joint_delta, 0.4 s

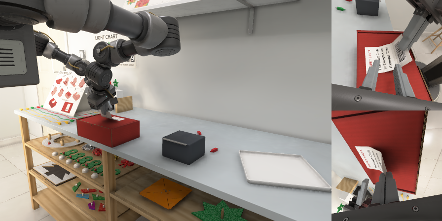R joints 83 15 -103 114 -54 -41 86, 496 9 929, 43 39 -81, -89 8 -44, 0. L joints 85 22 -120 70 -21 51 -132, 554 57 928, -33 -75 -57, -92 39 1, 28. Torso joints 787. Base. Camera -158 -708 1149, 83 51 -22, 53 -85 1

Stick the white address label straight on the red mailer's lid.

R465492475513527399470499 L457448506456517476504500 B500500500
